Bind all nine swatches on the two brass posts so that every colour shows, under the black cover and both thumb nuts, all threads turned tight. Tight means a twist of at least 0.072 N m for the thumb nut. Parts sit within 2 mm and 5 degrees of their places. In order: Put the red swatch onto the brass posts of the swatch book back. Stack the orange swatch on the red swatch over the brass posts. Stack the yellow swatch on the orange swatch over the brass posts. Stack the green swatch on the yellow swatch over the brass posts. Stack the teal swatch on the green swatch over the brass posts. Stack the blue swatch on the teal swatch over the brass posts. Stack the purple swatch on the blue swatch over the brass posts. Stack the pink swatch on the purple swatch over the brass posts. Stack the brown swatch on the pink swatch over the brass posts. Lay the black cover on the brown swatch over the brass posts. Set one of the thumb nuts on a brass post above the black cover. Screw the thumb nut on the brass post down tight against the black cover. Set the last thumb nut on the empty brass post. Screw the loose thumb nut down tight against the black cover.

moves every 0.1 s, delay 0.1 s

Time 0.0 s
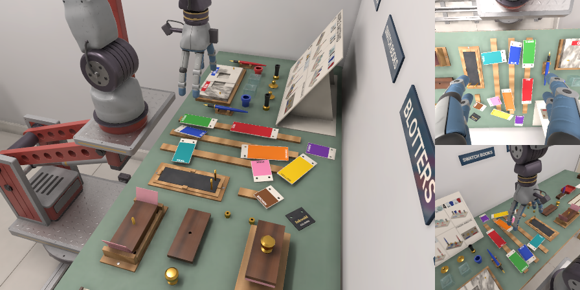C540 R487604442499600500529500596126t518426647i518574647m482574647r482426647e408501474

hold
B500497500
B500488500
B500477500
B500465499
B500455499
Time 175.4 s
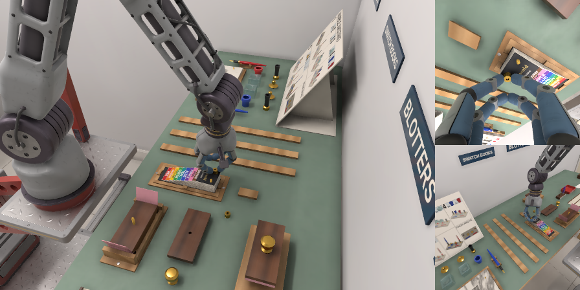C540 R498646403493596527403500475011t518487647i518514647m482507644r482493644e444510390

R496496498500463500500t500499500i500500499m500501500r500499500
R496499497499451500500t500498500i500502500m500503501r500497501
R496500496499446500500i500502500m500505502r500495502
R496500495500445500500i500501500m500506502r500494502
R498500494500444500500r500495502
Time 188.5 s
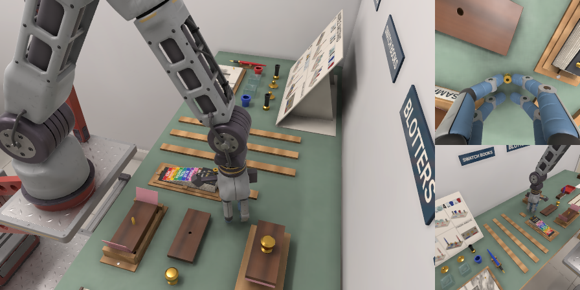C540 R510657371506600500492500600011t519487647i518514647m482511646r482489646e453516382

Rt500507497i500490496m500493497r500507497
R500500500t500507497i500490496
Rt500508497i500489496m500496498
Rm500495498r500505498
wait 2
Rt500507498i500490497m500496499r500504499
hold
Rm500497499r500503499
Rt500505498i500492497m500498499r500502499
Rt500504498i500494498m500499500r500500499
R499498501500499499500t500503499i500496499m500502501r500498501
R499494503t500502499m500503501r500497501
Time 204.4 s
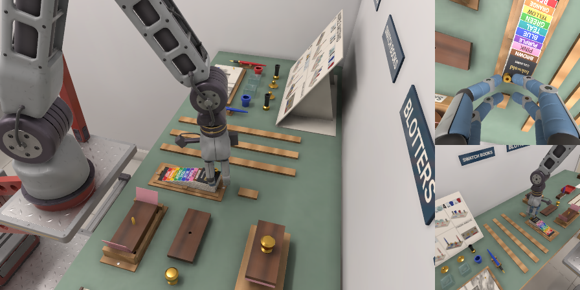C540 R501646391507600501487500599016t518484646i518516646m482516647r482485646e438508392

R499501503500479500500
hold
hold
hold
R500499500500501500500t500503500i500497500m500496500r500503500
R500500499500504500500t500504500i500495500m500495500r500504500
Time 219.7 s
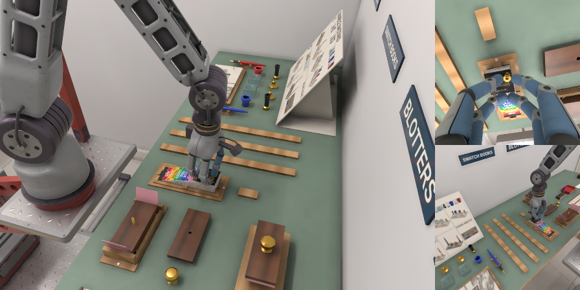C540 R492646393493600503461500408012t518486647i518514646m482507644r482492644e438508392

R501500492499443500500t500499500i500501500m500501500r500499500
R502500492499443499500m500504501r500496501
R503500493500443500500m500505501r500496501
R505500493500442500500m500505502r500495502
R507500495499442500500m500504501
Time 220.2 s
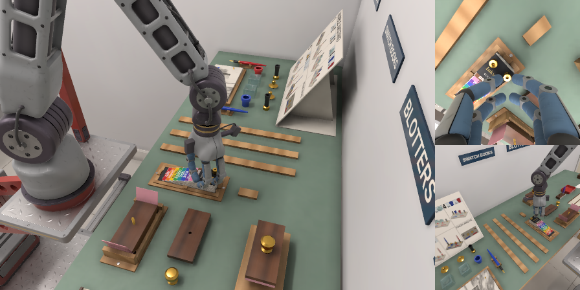C540 R492645388495600496561500421015t518485647i518515646m482511645r482489645e437508392

R508500497499443500500m500503501r500497501
R509500499500443500500
R508500500500443500500
R508500501500442499500
R508500503500442500500
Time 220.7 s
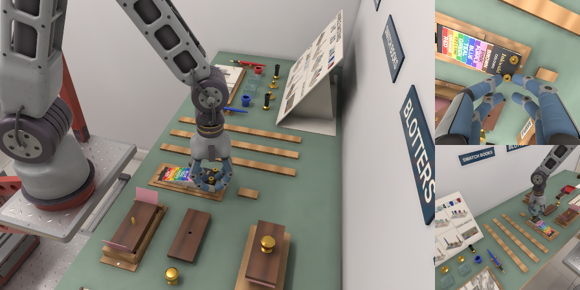C540 R497645387501600493599500517015t518485646i518515646m482515646r482485646e438508392

R506500505499443500500
R505500507499444499500
R504501507500445500500
R503502507500445500500
R501504507499446500500
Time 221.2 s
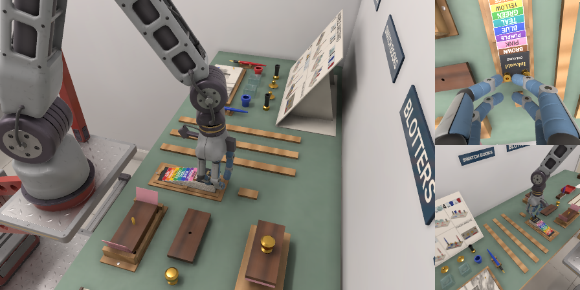C540 R500646389507600498533500594015t518485646i518515646m482515646r482485646e438508392

R499503507499455499500
R499502505500468500500
R499500502500482500500
R500500500500493500500
hold
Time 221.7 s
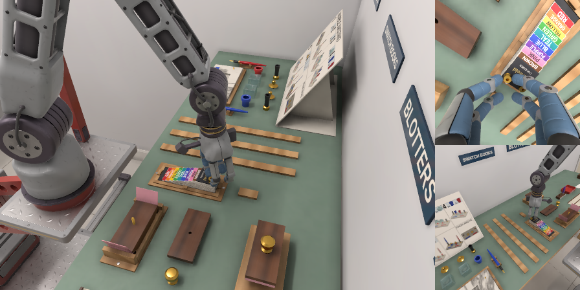C540 R500647392507600502463500593015t518485646i518515646m482515646r482485646e439508392

hold
R500500500500502500500t500503500i500498500m500498500r500502500
R500500499500505500500t500505500i500496500m500496500r500504500
R500500498500512500500
R501500497500522500500t500501500i500499500m500499500r500502500
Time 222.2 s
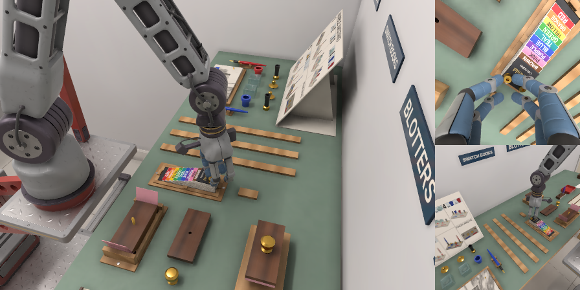C540 R500647392507600502465500594012t518487647i518515647m482514646r482486646e439508392

R501501495500536500500t500506497i500491496m500494497r500507497
R500501493501548500500t500511494i500483492m500486493r500514493
R498500492501554500500t500514493i500479490m500483491r500517491
R497500493500555500500t500515493i500478490m500485493r500514493
R495500494500555500500
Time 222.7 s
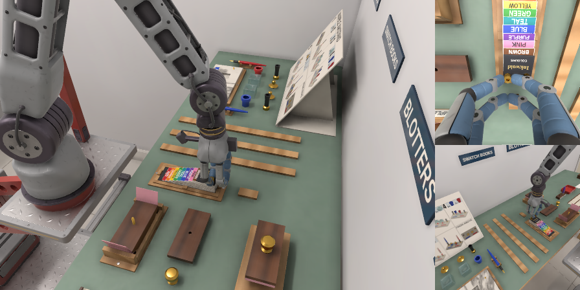C540 R500647389507600498535500594009t518489646i518513646m482506643r482494643e439508392

R494500494501555500500
R493499495501556500500
R493500497501557501500
R492500499501557501500
R492500501500557500500
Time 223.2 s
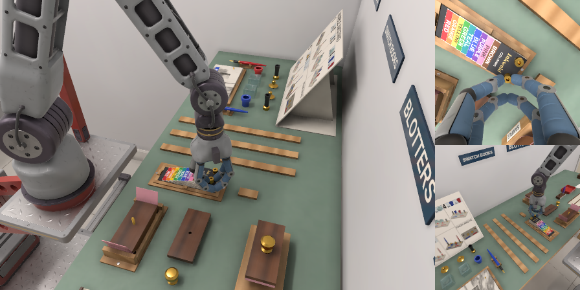C540 R497647386501600493599500516008t518489646i518513646m482505643r482494643e439508392

R492499503500558500500
R493500504500558500500
R494500505501558500500
R495500507501558500500
R497499507500557500500
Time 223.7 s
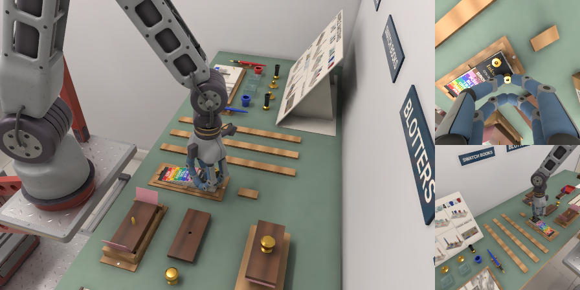C540 R492647388495600496561500421008t518489646i518513646m482505643r482494643e439508392

R498499508500557500500
R500500508501558500500
R502500508501557500500
R503500506501547500500
R502499504500534500500
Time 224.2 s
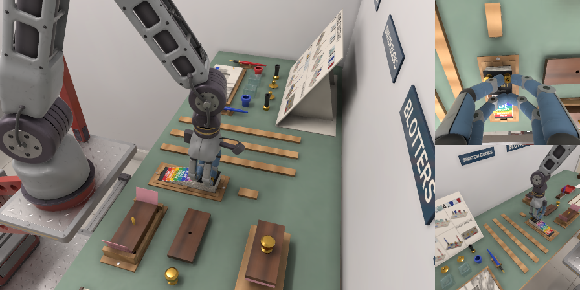C540 R492647393494600503459500409008t518489646i518513646m482505643r482494643e439508392

R501499502500520500500
hold
hold
R500500499500498500500t501513494i500481491m500489494r500512494
R500499499500496500500t500506498i500491497m500495498r500506498
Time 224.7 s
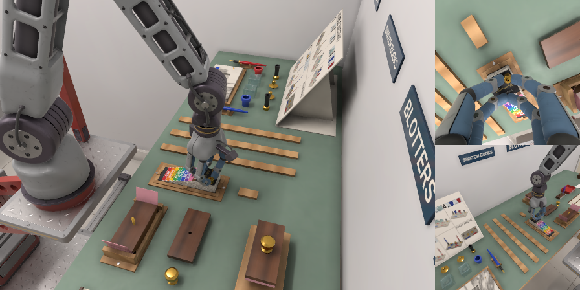C540 R493647394495600505431500427008t518489646i518513646m482505643r482494643e439508392

R499497499500489500500t499500500i500500501m500500501r500500501
R498495498500479500500t500499500i500501500m500501500r500499500
R498496495499464500500
R498498493499452500500t500500499i500501499m500501499r500499499
R498500493499448500500t500499499
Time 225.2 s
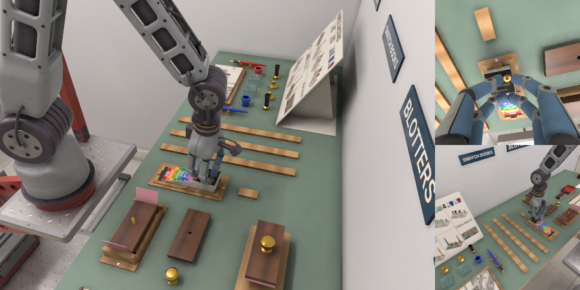C540 R492646393494600503459500409012t518486647i518514646m482507644r482492644e438508392

R499500492500447500500i500501500
R502500492500446500500
R504500492499446500500m500504501r500497501
R505500494499446500500m500506502r500495502
R505500495500446500500t500499501m500506503r500495503
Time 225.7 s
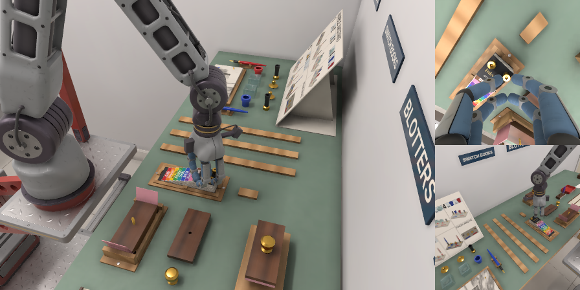C540 R492645388494600496555500416014t518485646i518515646m482508643r482491644e438508392

R506501496500447500500i500501500r500496502
R507501497500447500500m500503501r500497501
R508503499499446500500
R508504501499448499500
R506503502500459500500r500499500
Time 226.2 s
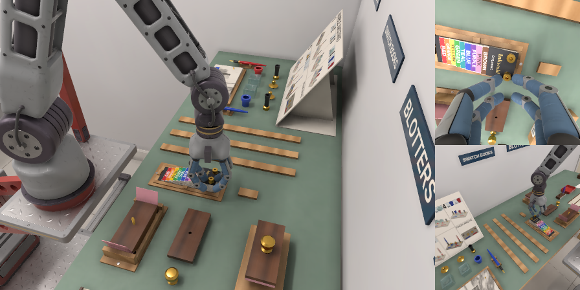C540 R496646386500600493600500502015t518484647i518516646m482515646r482485646e438508392

R503501501500472500500
R502500500500486500500
hold
hold
R500500500500500500500
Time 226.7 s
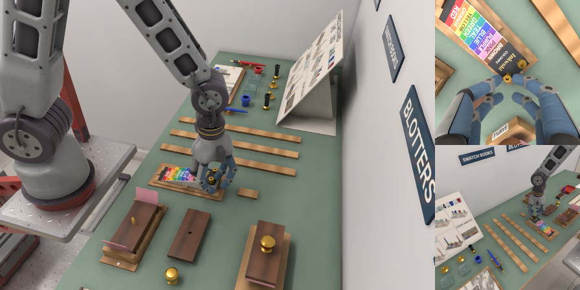C540 R498647387503600494589500545015t518484647i518516646m482515646r482485646e439508392

hold
hold
R499500501
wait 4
Rt501504500i500498501m500498501r500503501
Ri500496501m500496501r500504501
Rt500501500i500499500m500499500r500501500
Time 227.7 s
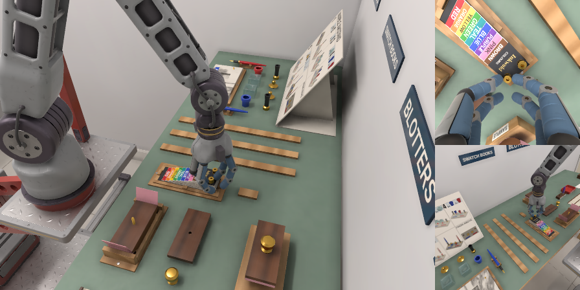C540 R498647387503600494589500546013t518486647i518515647m482515647r482485647e439508392

Rt500504498i500494497m500494497r500506497
Rt500508496i500489495m500490495r500510495
Rt500509496i500488495m500490495r500511495
Rt500510496i500486494m500490496r500510496
Rt500510496i500485494
Rt500510496m500492497r500508497
hold
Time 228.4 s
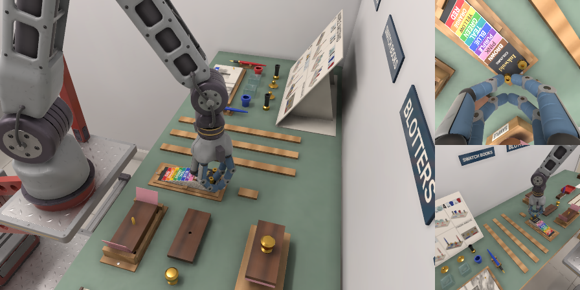C540 R498647387503600494589500546009t519488646i518513646m482506644r482494644e439508392

Ri500486494m500493497r500507497
Rt500515493i500478489m500485492r500515492
Rt500522489i500469483m500477486r500523486
R500500500500503500500i500468482m500476485r500524485
R499500500500509500500t500522488r500524485
R498500499500516500500
R496500499500525500500
R495499499500530500500
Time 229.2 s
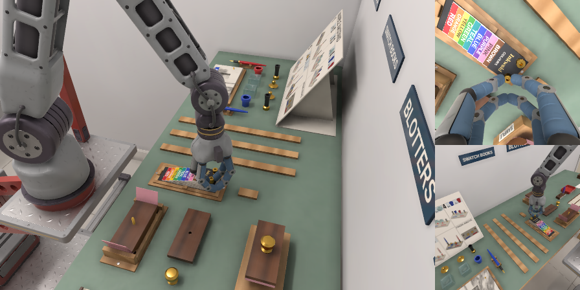C540 R497647387502600493594500533008t519489646i518513646m482505643r482495643e439508392

R495500500501532500500
R496500500501532500500
R496500500500532500500
R495499501500532500500
R495500502500532500500
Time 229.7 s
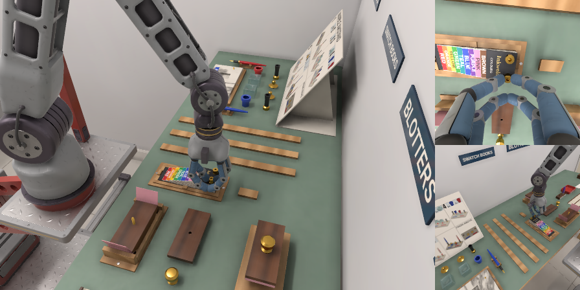C540 R495647387498600493597500475008t518489646i518513646m482505643r482495643e439508392

R496500502500527500500
R498500502500520500500
R499499501500512500500
R499500500500505500500
hold
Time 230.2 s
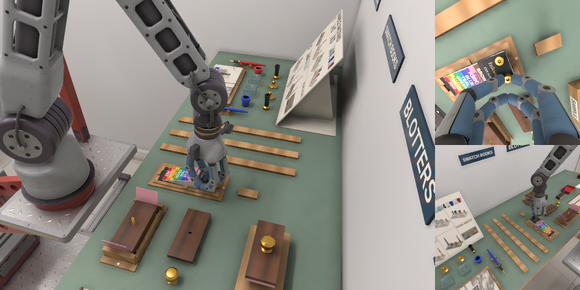C540 R493647388496600494577500437008t518489646i518513646m482505643r482495643e439508393

hold
R500499500
R500500500501503500500
R499500501501507500500
R499500501500513500500
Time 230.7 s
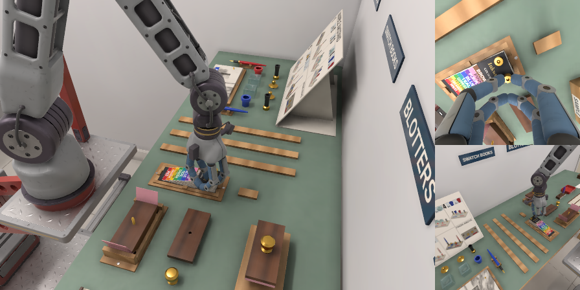C540 R493647388495600495575500434008t518489646i518513646m482505643r482495643e439508392

R498500502500519500500
R498500503500523500500
R498499503500524500500
R498499502500521500500
R499500502500516500500
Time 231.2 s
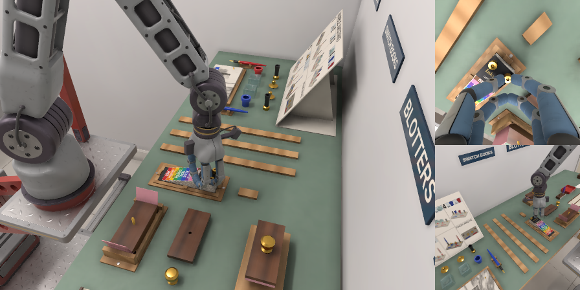C540 R492647389494600497545500411008t518489646i518513646m482505643r482495643e439508393

R499500501500509500500
hold
R500499500500501500500
R500500500
hold
R500500500500504500500
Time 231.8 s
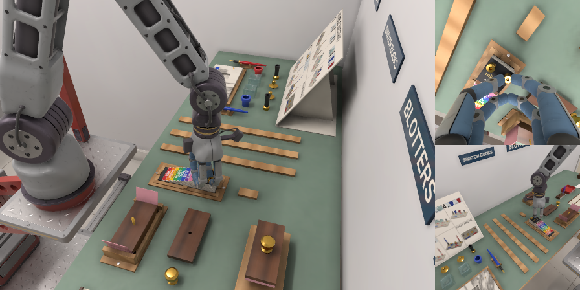C540 R492647390494600497534500406008t518489646i518513646m482505643r482495643e439508393

R499499501500512500500
R499500502500513500500
R500500501500507500500
hold
hold
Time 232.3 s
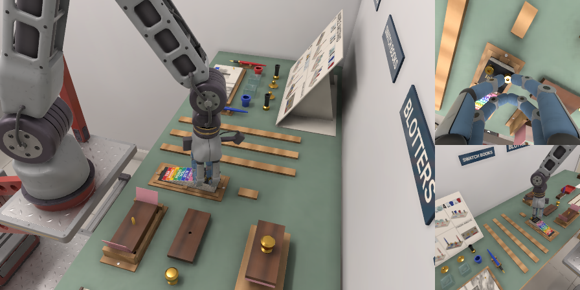C540 R491647390493600498521500402008t518489646i518513646m482505643r482495643e439508393

Rt500517492i500475488m500482490r500519490
Rt500506498i500491497m500493497r500507497
Rt500499500i500500501m500500501r500499500
Ri500501500m500501500
Rt500500499
Rt500500499i500501499m500501499r500500499
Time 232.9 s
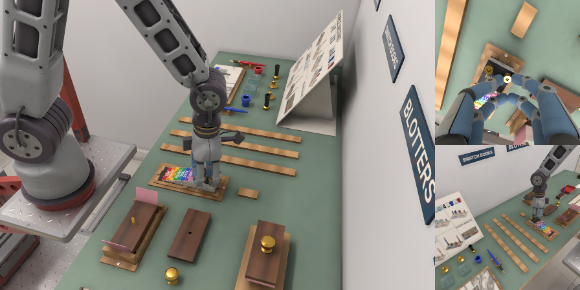C540 R491647390493600498521500402012t518487646i518515646m482507644r482493644e439508393

Rt500499499i500502499m500501499r500499499
Rr500499500
Ri500501500
Ri500499500
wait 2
R500499500
hold
R500498500
R500495500
R500493500
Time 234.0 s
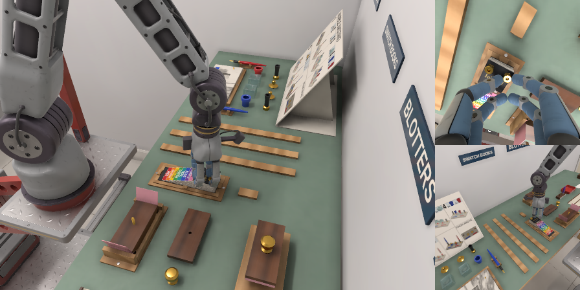C540 R491647390493600498521500402014t518486645i518515646m482508643r482492644e438508393

R500491500t500499501i500500501m500504502r500496501
R500490500t501499501i500501501m500506503r500494502
R500491500m500507503r500494502
R500494500r500495502
R499496500t500499500m500503501
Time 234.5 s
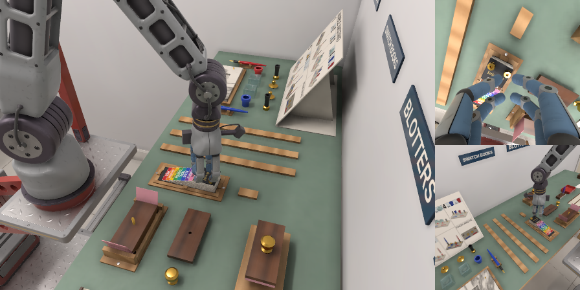C540 R491642390493600498521500402015t518485646i518516646m482513645r482487645e434506393

hold
R500500500
hold
Rt500498500i500503500m500503500r500497500
R499497500t500495500i500506500m500506500r500494500
R498491500501500499500t500491500i500509500m500509500r500491500
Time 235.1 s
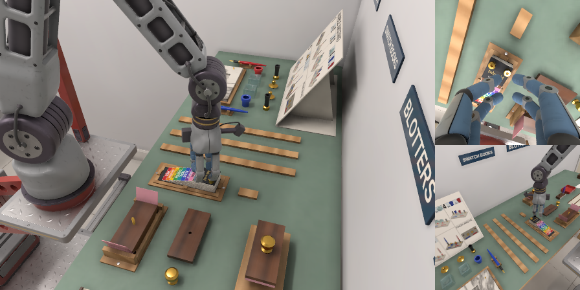C540 R491641390493600498521500402018t518483646i518517646m482517646r482483646e433506393

R496483499501500498500t500490500i500511500m500511500r500489500
R494476498500500498500t500489500i500512500m500512500r500488500
R493472499500500498500t500489500i500512500m500512500r500488500
R494470499501500498500t500489500i500512500m500512500r500488500
R494473499501500497500t500489500i500512500m500512500r500488500
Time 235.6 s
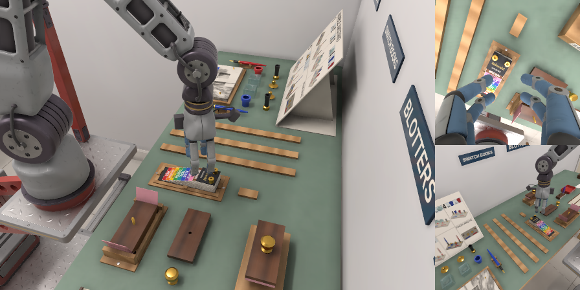C540 R489629390497600499521500402050t518467646i518533647m482533646r482467647e422503392

R494479499t500489500i500512500m500512500r500488500
R495487499500500499500t500491500i500510500m500510500r500490500
R498494499500500499500
hold
Rt500499500
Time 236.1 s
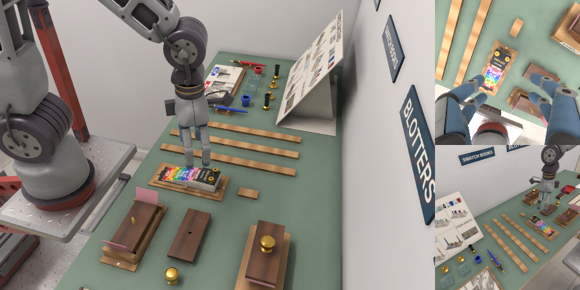C540 R487621389500600500521500402078t518453646i518547647m482547647r482453647e410501393

R500500500
hold
hold
hold
hold
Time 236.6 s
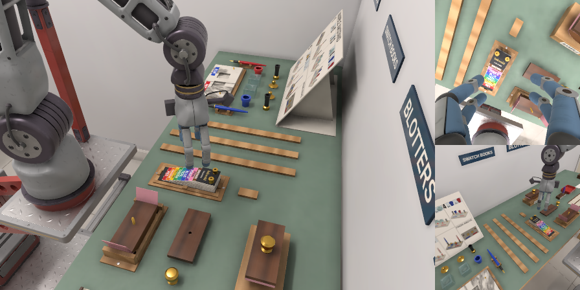C540 R487621389500600500521500402079t518453646i518548647m482547646r482452647e410501393

hold
hold
hold
hold
hold
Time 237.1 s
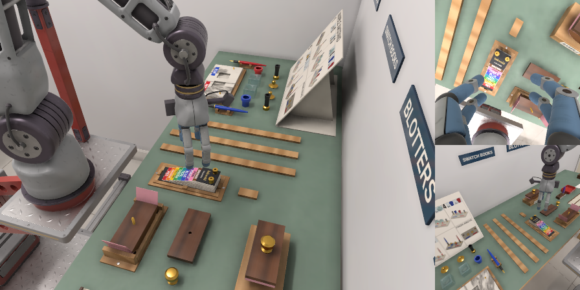C540 R487621389500600500521500402079t518453646i518548647m482547646r482452647e410501393

done
